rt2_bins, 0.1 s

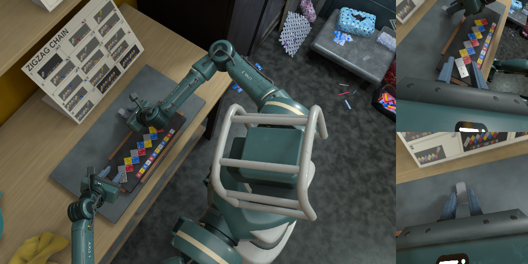R 556 -54 49, 72 1 -70, 2 -100 0, 25. L 431 160 121, 19 -72 -67, -96 -26 0, 35. Base. Camera 92 279 1229, 16 -34 -93, -83 -56 6

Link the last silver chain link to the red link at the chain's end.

0 125 125 133 130 117 148 202 128 128 128 128 128 128 175 128 128 128
